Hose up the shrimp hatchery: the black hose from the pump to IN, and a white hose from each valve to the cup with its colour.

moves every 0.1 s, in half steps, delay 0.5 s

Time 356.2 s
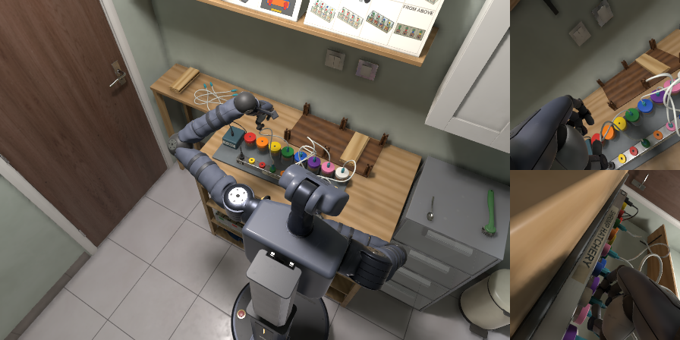C555 R563818458562516576423497564000t515537605i518558608m507546563r490543556l478542551e623808371 L502745481500600500451501413015t517474606i517431607m507456574r490460566l479461559e423741451

R474482442499492498500t500492500i499509499m500499504r500499502l500499501e502506486
R478476424499486498500t501494500i499508499m500499506r500498506l501498506e521498474
R506466418499470498500t501495500i499504499m500500506r500499504l500499504e571464454
R536460425496454498500m500500506r501497504l500499503
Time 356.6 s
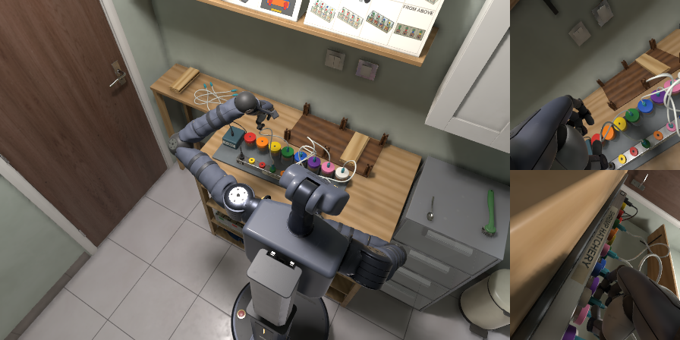C555 R562818457562516576423497564003t515534606i518560609m507546563r490543556l478542551e622809370 L502745481500600500451500413015t517474606i517431607m507456574r490460566l479461559e423741451

R560462457496450498500t501499500m500499505r501498504l500500502
R568472491499454498500
R558486516500466500500m500499502r500500502l501500502
R539496525498478501500r499501502l501499503
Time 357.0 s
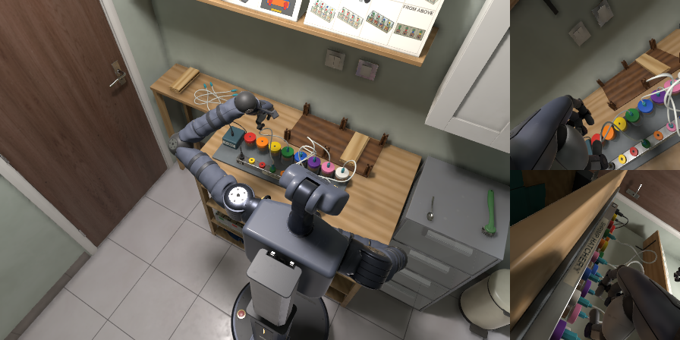C555 R557814444556516581418498557014t516527606i517568608m507544568r490541560l478540554e629807364 L502745481501600500451500413015t517474606i517431607m507456574r490460566l479461559e423741451

R520500520
hold
hold
hold
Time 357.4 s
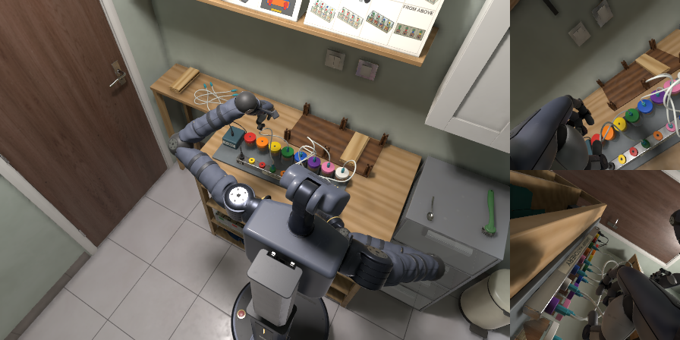C555 R568807438526517595404500527015t517526606i517568607m507544573r491539564l478540557e651786350 L502745481500600500451500413015t517474606i517431607m507456574r490460566l479461559e423741451

R500510510t500501500i500499500
R503520520t501505499i501495499m500500498r500500499l500501499
R504526525t500502500i500498500m499500500r501500500l500501500
R505526526500500497500t501506498i501495498m500500498r500500498l500500498
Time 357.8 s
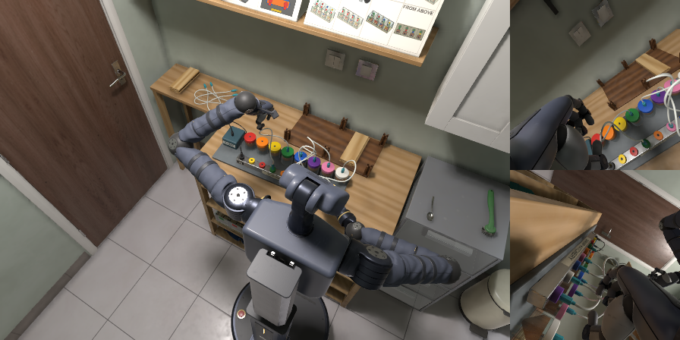C555 R572807441520518596402500520015t517526606i517568607m507543574r490540566l479539560e653783349 L502745481500600500451500413015t517474606i517431607m507456574r490460566l479461559e423741451

R505526526t500499501i500502501m500500501r500500501l500500501
R505522529t500498501
R505518526e495506516
R504512522e496502515
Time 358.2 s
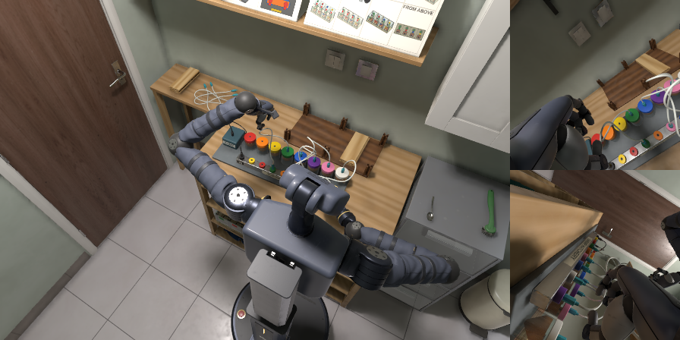C555 R572810444520518596402500521010t517529606i518565607m506543573r490540565l479540559e651785350 L502745481500600500451500413015t517474606i517431607m507456574r490460566l479461559e423741451

R502506513
hold
hold
hold
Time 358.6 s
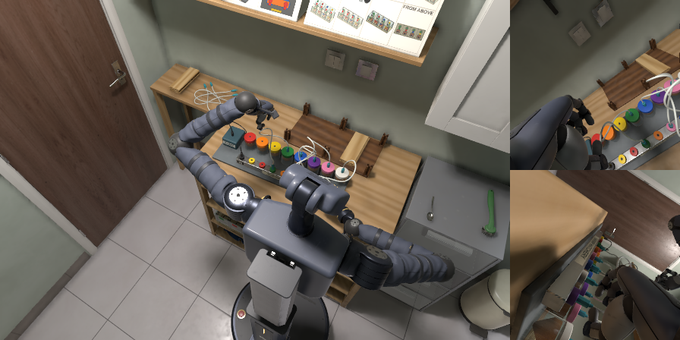C555 R573815450520517596402501520011t517528606i518566608m506543574r490540566l478539560e650787353 L502745481500600500451500413015t517474606i517431607m507456574r490460566l479461559e423741451

Rt500505500i500495500
R502500499500500503500
Ri500495500
Ri500495500
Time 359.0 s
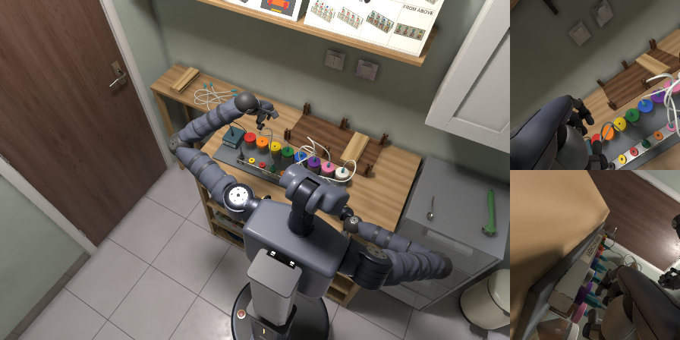C555 R573816452520517596402501520012t517528606i518567608m506543574r490540566l478539560e649787354 L502745481500600500451500413015t517474606i517431607m507456574r490460566l479461559e423741451

Rt500501500i501495500
Rt500502500i501495500
Rt500503500i500499500
Rt501503498i501495497l501500499
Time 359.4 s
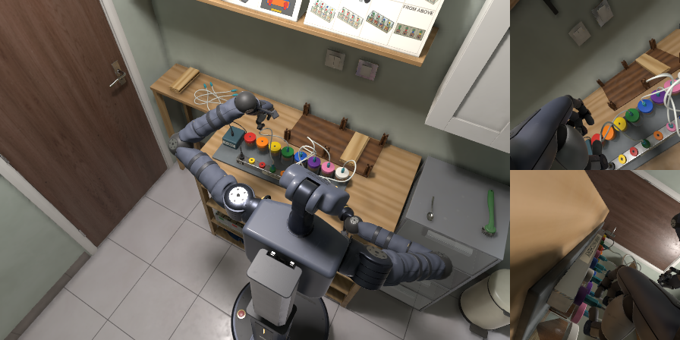C555 R574816452520518596402500520005t517532606i518562608m506543574r490540566l478539560e649787353 L502745481500600500451500413015t517474606i517431607m507456574r490460566l479461559e423741451

R500500500t502513492i503486491m500500498r500500497l501500498
Rt503522485i505478483m500500497l501500497
Rt504525483i506476482m500500497r500500497
Rt504526482i506475481m500500497r500500497l500500498
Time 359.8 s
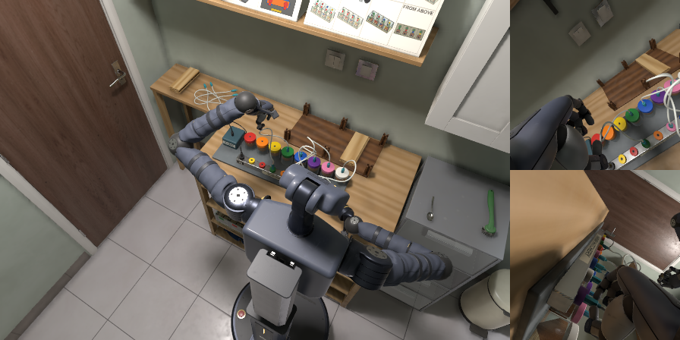C555 R574816452520518596402500520002t517534607i518558609m506543574r490540566l478539560e649787353 L502745481500600500451500413015t517474606i517431607m507456574r490460566l479461559e423741451

Rm500500497r500500497l500500498
Rt503526480m500500497r500500497l500500498
Rm500500497r500500497l501501498
R500504500
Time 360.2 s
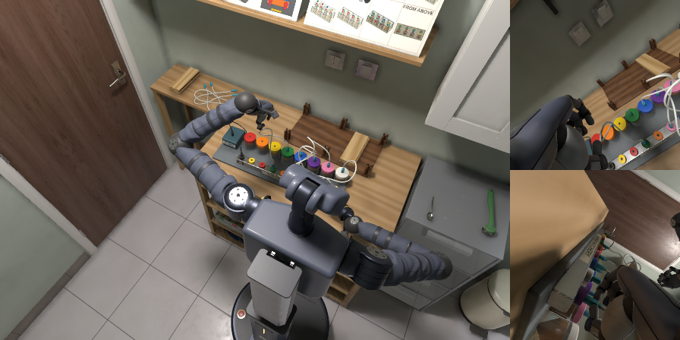C555 R574816452520518596402500521001t518534606i518557608m506543571r490540563l479540557e649787353 L502745481500600500451500413015t517474606i517431607m507456574r490460566l479461559e423741451

R500508500i506475479m500500497r500501497l500501498
R500510500
R500514500
R500516500t504525482m500501498r499501499l500501498
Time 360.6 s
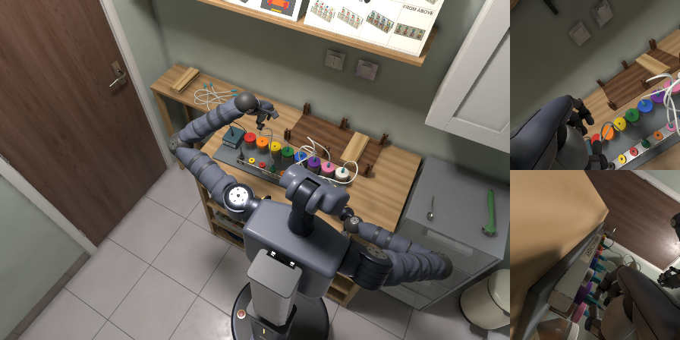C555 R574816452520518596402500520000t518535607i518557609m507543567r490540559l479540554e649787353 L502745481500600500451500413015t517474606i517431607m507456574r490460566l479461559e423741451

R499516498
R499518498
R500520500m500501500r500502499
hold
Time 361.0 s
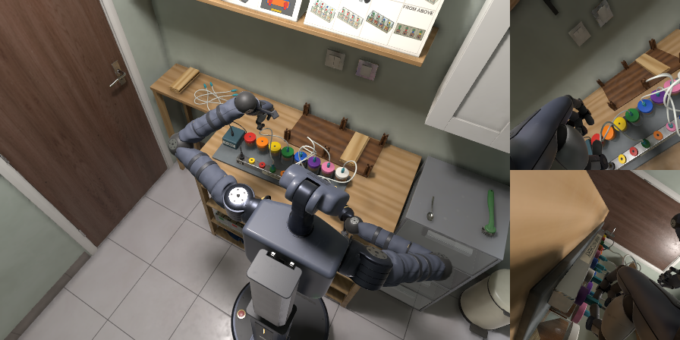C555 R574816452520517596402500520000t517536606i518557609m507543564r490541557l479541552e649788353 L502745481500600500451501413015t517474606i517431607m507456574r490460566l479461559e423741451

hold
Rt505524483i506476480
R500510500498500501500t503512493i503487492
R500500497500500500500t501500500i500499500
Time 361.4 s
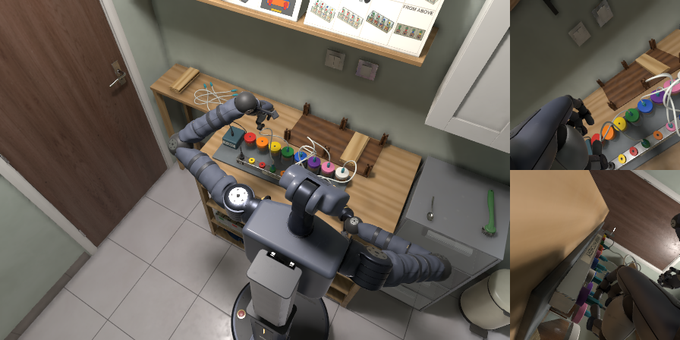C555 R574817452520517597402500520000t516536606i518557609m507544563r490542556l478542551e649789353 L502745481500600500451501413015t517474606i517431607m507456574r490460566l479461559e423741451

Rt500498500i500501500
R500500500t500497500i500503500
R501500502t500496500i500504500
R502498499t500492501i499509499m500499503r500498502l500499502
R498490484t501493501i499508499m500500506r500499504l500499503
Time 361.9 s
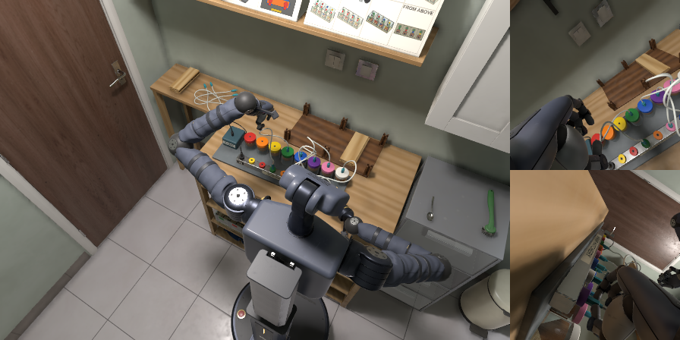C555 R573817452520517596402499520001t516535606i518558609m507545563r490543556l478542551e649788353 L502745481500600500451500413015t517474606i517431607m507456574r490460566l479461559e423741451

R492480466t501496500m500500506r500497504l501498506
R489468456m500500506r500499505l500499504
R489462453m500499505r500500504l500500502
R493462460m500499504r500500504l500500502
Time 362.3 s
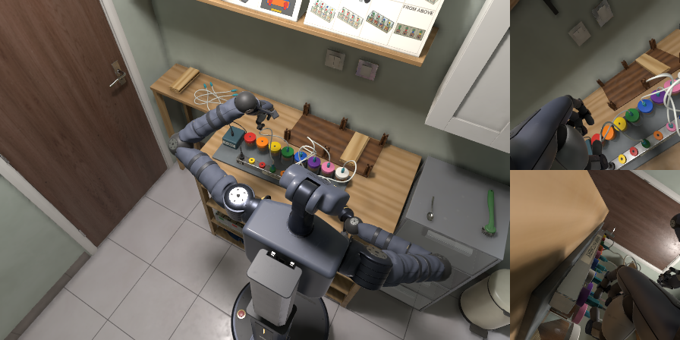C555 R574816451520517597402499520012t516528607i518565609m507544565r490542557l478541552e649789352 L502745481500600500451500413015t517474606i517431607m507456574r490460566l479461559e423741451

R494466472499500498500r500500502e512476499
R496480485r500500502e509480506
Rr500500502l501500501e502492503
R500500500
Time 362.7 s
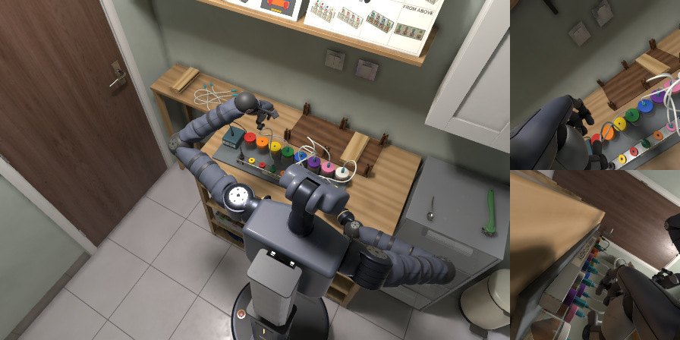C555 R572811443520517597402499520016t517525607i517568608m507544572r490541562l478540556e651786349 L502745481500600500451500413015t517474606i517431607m507456574r490460566l479461559e423741451

Rl500500501
R499500498500502500500t500501500i500499500l500499501
R487502490500504500500t501503499i501496499m500500499r500500499l500499500
R470504480498508501500t501501500i500499500m500500501r500500499l501500501
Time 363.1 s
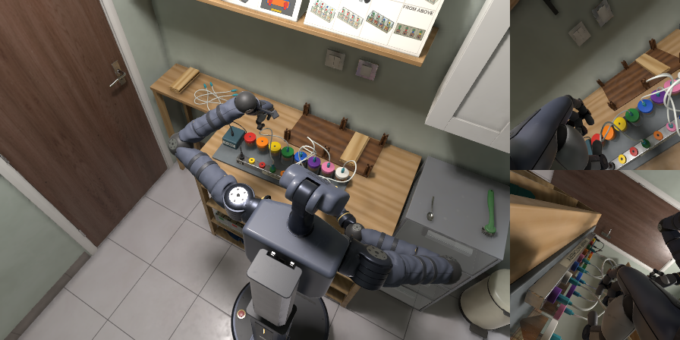C555 R571806439520517596402500520015t517525607i517568608m507543574r490540566l479540558e653782348 L502745481500600500451500413015t517474606i517431607m507456574r490460566l479461559e423741451

R450508480500514500500m500500501r500499500
R434514490500520500500r500500501
R419522509500524500500
R409524529500528500500e380598583
R411520548500532500500e361586585
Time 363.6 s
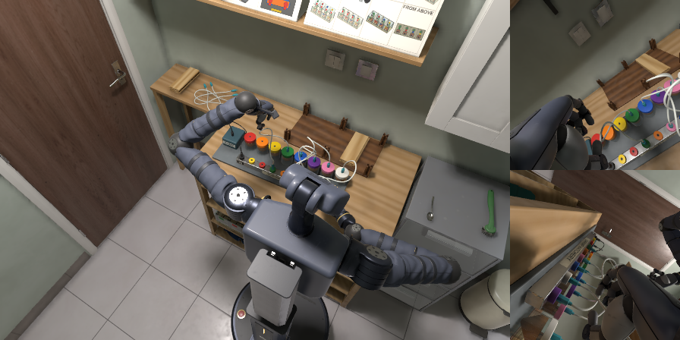C555 R568806437523518596403500523012t517527606i518566608m507543574r490540566l479539559e651785350 L502745481500600500451500413015t517474606i517431607m507456574r490460566l479461559e423741451

R419512559500536500500e356568574
R446506564500534500500e378540557
R472502562500528500500e415518544
R499504551500516500500
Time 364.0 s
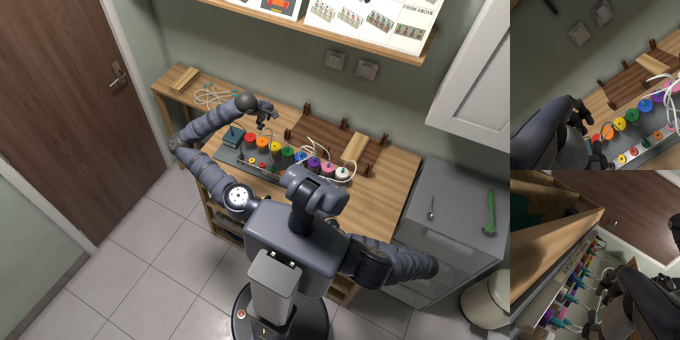C555 R553811439539518590408500539013t518527607i517567608m507543575r490540566l479539560e633804364 L502745481500600500451500413015t517474606i517431607m507456574r490460566l479461559e423741451

R511506537500508500500
R513502520
hold
hold
